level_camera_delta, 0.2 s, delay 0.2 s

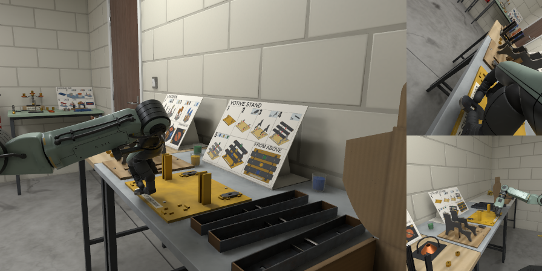R -161 310 808, 17 98 13, -54 -2 84, 9, tips 23 36 129, 24 74 131, 8 54 76, -14 51 68. Base. Camera 329, 0 18 98, 100 -1 0

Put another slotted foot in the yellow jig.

R574502443498499500491t501511496i502490495m500499500r500499500 B500500500
